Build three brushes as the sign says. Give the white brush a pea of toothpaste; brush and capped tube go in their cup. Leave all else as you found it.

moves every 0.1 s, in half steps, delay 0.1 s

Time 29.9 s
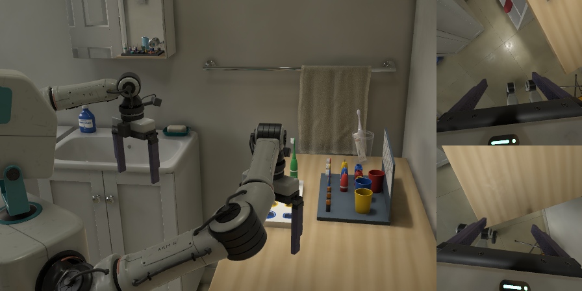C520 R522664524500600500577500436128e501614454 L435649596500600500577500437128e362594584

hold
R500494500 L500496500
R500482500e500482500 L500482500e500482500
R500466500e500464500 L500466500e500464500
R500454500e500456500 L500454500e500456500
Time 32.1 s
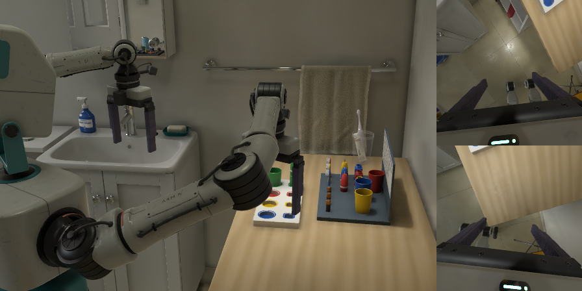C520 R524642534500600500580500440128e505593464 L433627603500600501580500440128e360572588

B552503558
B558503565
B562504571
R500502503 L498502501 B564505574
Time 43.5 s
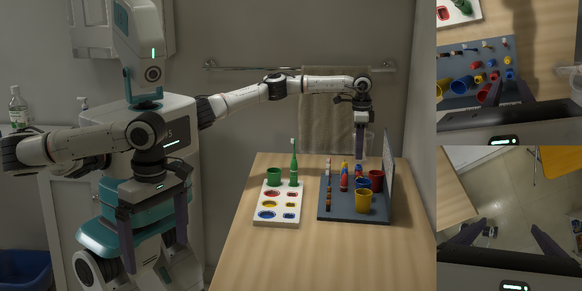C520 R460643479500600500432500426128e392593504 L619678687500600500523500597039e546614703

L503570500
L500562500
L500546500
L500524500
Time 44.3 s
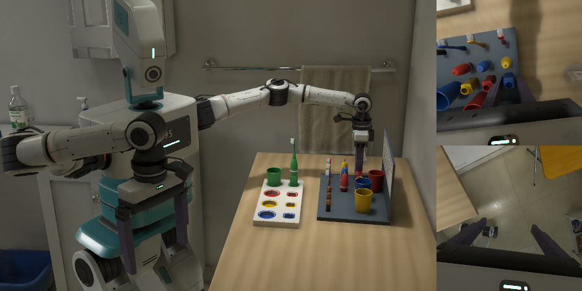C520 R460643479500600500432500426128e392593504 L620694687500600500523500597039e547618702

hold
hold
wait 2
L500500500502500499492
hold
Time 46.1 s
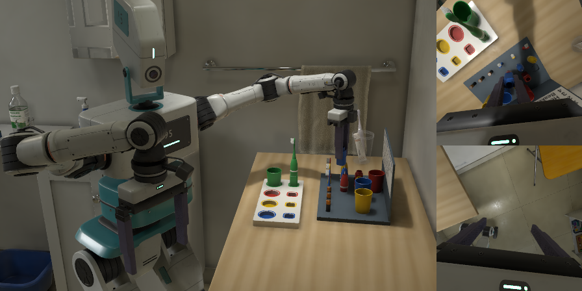C520 R461642479500600500432500426128e392593504 L596668664501600501568498574026e540617712

L415522417498552504500e505496493
L415526417500552503500e509492486
L414530419500552503500e513486481
L414530419498552501500
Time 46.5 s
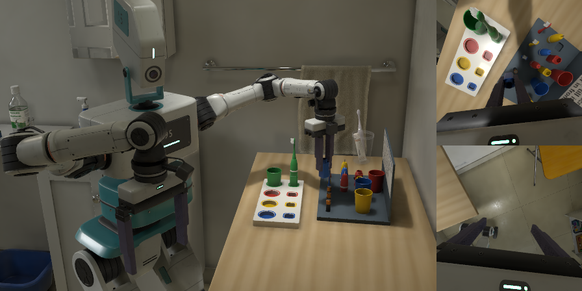C520 R461643479500600500432500426128e392593504 L577672646501600501591498542026e541616710

L414530419498552504500
L414530419498552504500
L418532420500550503500e527470442
L432536434498540501500
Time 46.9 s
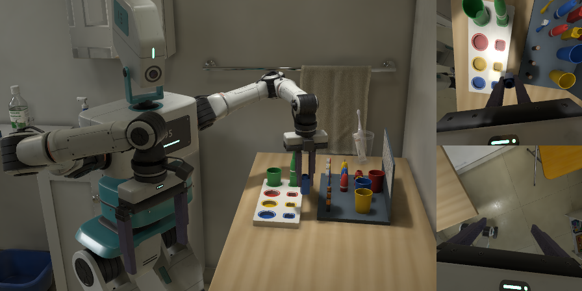C520 R461642479500600500432500426128e392593504 L559678629501600501600499503026e545611702

L449538454498528501500
L469534474498516504500
L485522486500508503500
L495512494
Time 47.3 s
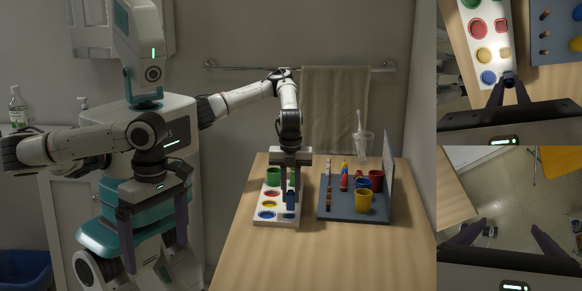C520 R461643479500600500432500426128e392593504 L548685618501600501598499481026e549608692

hold
L500502500
hold
hold
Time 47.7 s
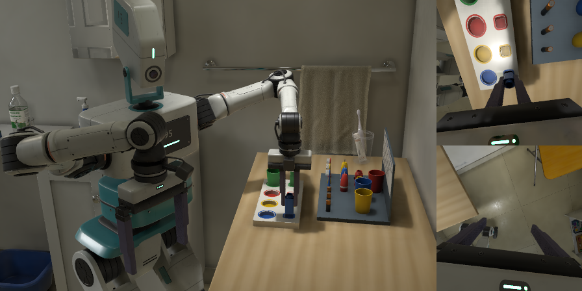C520 R461643479500600500432500426128e392593504 L547687617501600501598500479026e550608691

hold
hold
L500500503494500500500
L498500504490500501500
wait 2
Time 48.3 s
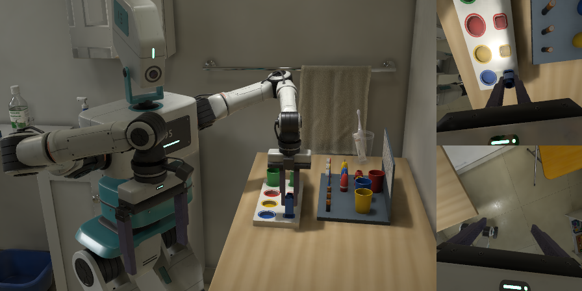C520 R461643479500600500432500426128e392593504 L547687618500600497598499480026e549610694

L500500500
hold
hold
hold
L500502500
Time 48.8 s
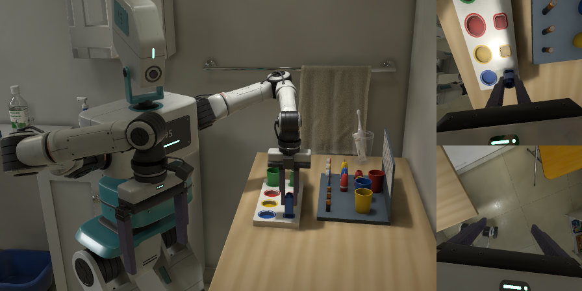C520 R461643479500600500432500426128e392593504 L547687618500600496598499479026e549610695

L500506500
L500510500
L500510500
L500508500
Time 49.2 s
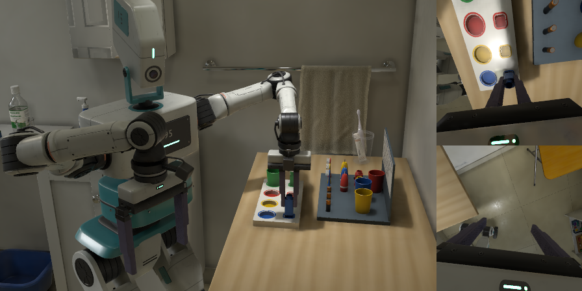C520 R461643479500600500432500426128e392593504 L547688618500600496598499479026e549610695

L500510500
L500510500
L500510500
L500510500
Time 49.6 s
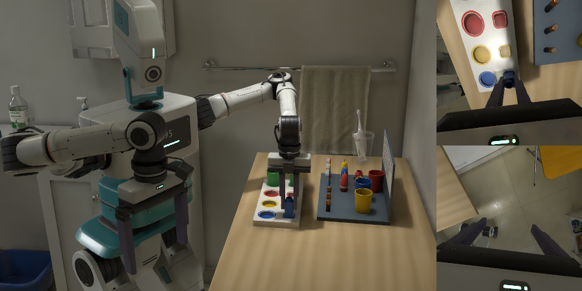C520 R461643479500600500432500426128e392593504 L547690618500600496598499479026e549611695

L500508500
L500508500
L500510500
L500510500
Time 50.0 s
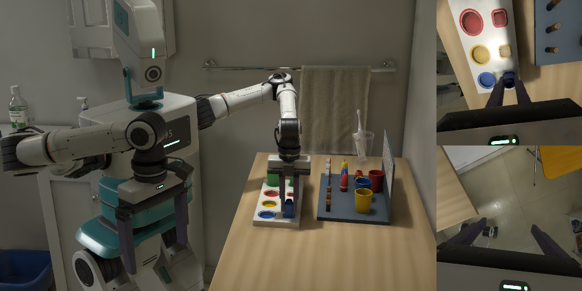C520 R461643479500600500432500426128e392593504 L547693618500600496598499479026e549612694

L500510500
L500508500
L500500500
hold
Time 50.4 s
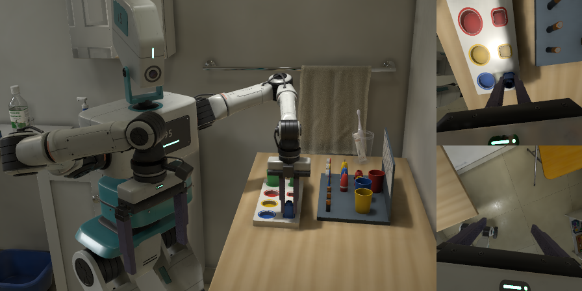C520 R460642479500600500432500426128e392593504 L547694618500600497598499479026e550612694

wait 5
L500504500
L500506500
hold
hold
L500496500
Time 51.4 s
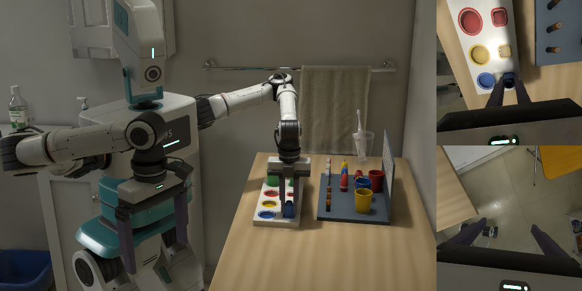C520 R460642479500600500432500426128e392593504 L547694618500600497598499479026e550612694

L500488503
L500480500
L500480500
L500488500
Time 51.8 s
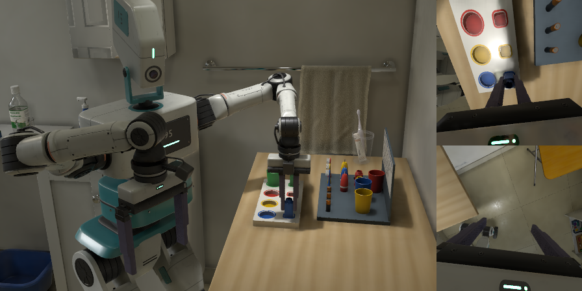C520 R460643479500600500432500426128e392593504 L547691618500600496598499479026e549612695

L500494500
hold
hold
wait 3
L500504500
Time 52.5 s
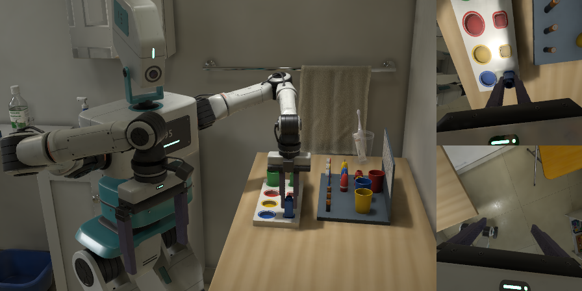C520 R461642479500600500432500426128e392593504 L547689618500600496598499479026e549611695

L500508500
L501510502
L500510500
L500512500
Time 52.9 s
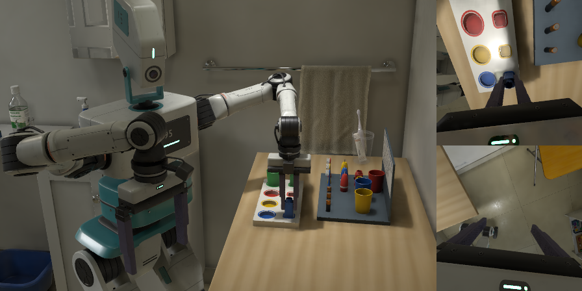C520 R461643479500600500432500426128e392593504 L547691618500600496598499479026e549612695

L500512500
L500512500
L500510500
L500508500
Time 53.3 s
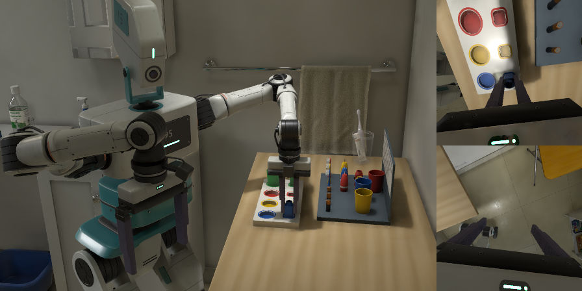C520 R461642479500600500432500426128e392593504 L547694618500600496598499479026e549612694

hold
L500500500
hold
hold
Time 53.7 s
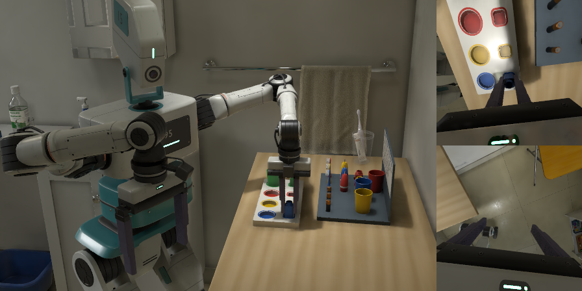C520 R461643479500600500432500426128e392593504 L547694618500600496598499479026e550612694

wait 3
L500502500
L500504500
L500506500
hold
hold
L501496502
L501488502
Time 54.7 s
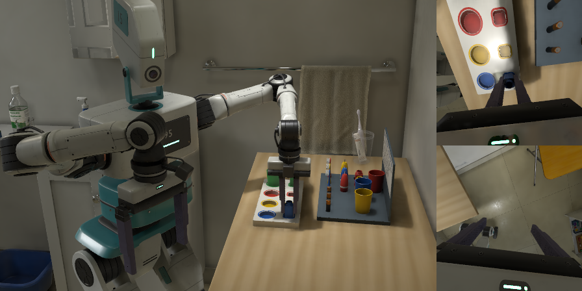C520 R460643479500600500432500426128e392593504 L547694618500600497598499479026e550612694

L500480500
L500480500
L500488500
L500496500
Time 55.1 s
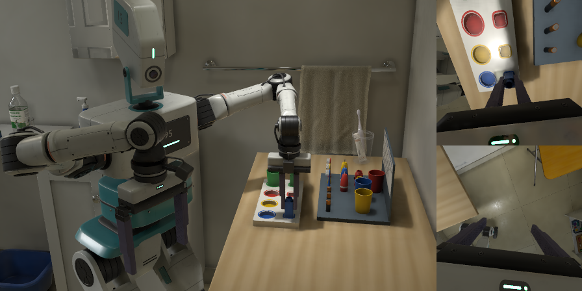C520 R460643479500600500432500426128e392593504 L547690618500600496598499479026e549612695

L500498500
hold
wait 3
L500502500
L499506498
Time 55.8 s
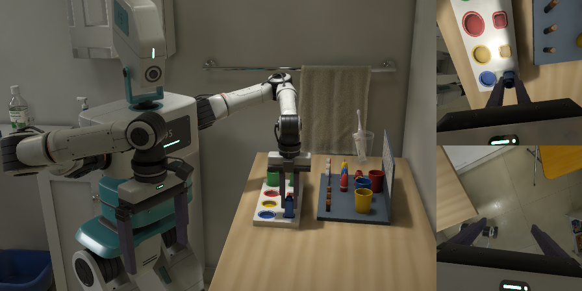C520 R461642479500600500432500426128e392593504 L547689618500600496598499479026e549612695

L499510498
L500512500
L500512500
L500510500
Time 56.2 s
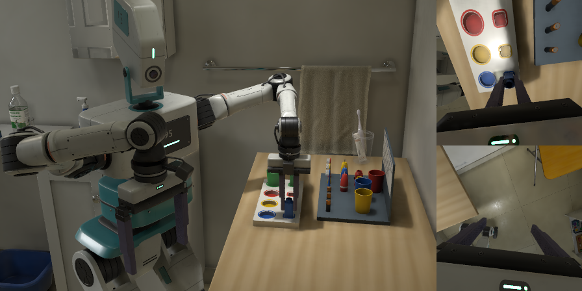C520 R461643479500600500432500426128e392593504 L547691618500600496598499479026e549612694

L500510500
L500512500
L500508500
L500506500
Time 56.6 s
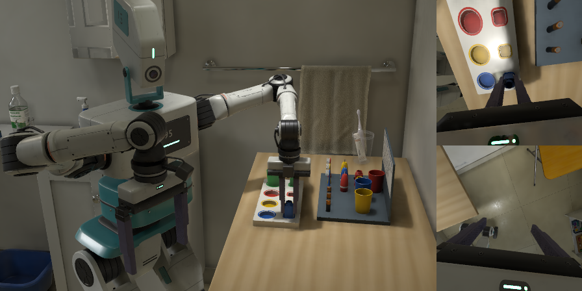C520 R460642479500600500432500426128e392593504 L547694618500600496598499479026e550613694

hold
hold
L500508500
L500510500
L500512500
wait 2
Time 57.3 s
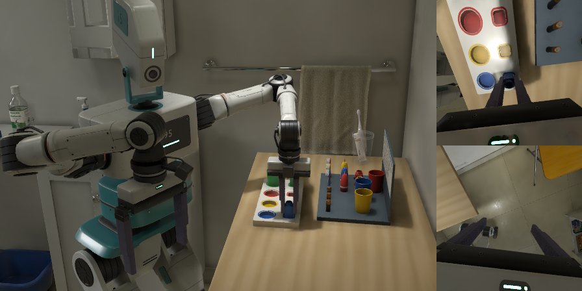C520 R460642479500600500432500426128e392593504 L547694617500600497598499479026e550613694

L500502503
L500492503
L501482502
L500480500
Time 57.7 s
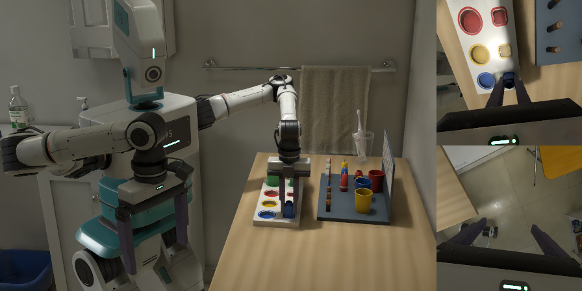C520 R461643479500600500432500426128e392593504 L547693618500600496598499479026e549613694

L500488500500500500500
L500494500
hold
hold
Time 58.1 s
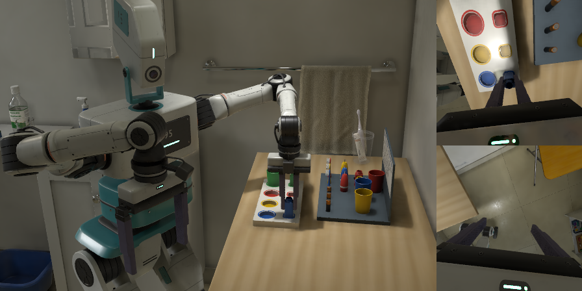C520 R461642479500600500432500426128e392593504 L547690618500600496598499479026e549612695

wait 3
L500502500
L501506502497500500500
L501508502496500501500
L500510500
